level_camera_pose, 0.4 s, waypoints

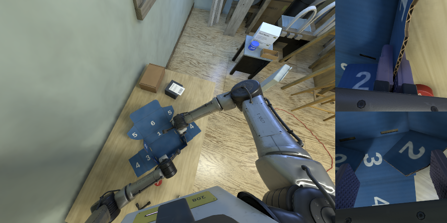R 73 778 173, 0 100 0, -56 0 83, 94. L -16 822 -37, -11 98 16, 55 19 -81, 2. Base. Camera 874, 0 93 36, 100 0 0
R518694293500600500444500583094 L496706241489598516555519419002 B500500500

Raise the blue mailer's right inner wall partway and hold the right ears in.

R523695286500600500444500583094 L495706241490598514555517419000
